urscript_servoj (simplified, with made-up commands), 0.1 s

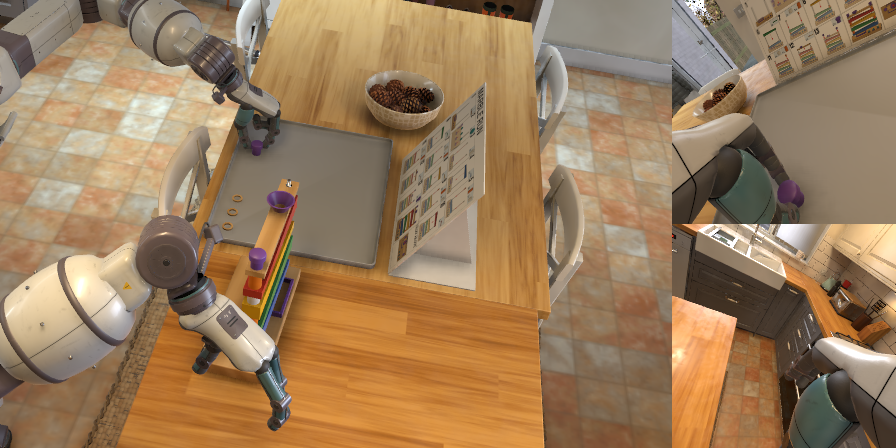R joints 143 65 -73 87 67 -98 43, 777 -553 288, 0 0 -100, 87 -50 0, 119, tips 21 -14 152, 30 130 154, 6 130 155. L joints 143 74 -101 117 64 -74 63, 726 398 33, 0 0 -100, -96 -28 0, 11, tips 21 -34 153, 24 -78 155, 8 -54 84. Torso joints 283. Base. Camera 816 -1384 1345, 6 75 -65, 99 3 12
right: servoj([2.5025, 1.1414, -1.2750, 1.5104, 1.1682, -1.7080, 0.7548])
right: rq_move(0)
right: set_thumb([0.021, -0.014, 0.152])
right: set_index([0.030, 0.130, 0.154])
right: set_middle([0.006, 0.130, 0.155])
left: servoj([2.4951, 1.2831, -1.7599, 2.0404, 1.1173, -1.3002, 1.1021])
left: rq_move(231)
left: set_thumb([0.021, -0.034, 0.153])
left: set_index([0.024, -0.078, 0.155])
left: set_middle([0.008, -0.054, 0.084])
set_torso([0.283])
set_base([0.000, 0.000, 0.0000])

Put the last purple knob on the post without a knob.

left: servoj([2.5007, 1.2820, -1.7529, 2.0386, 1.1258, -1.3090, 1.0965])
left: rq_move(255)
left: set_thumb([0.023, -0.046, 0.150])
left: set_index([0.025, -0.066, 0.152])
left: set_middle([0.008, -0.054, 0.080])
set_base([0.000, 0.000, -0.0001])
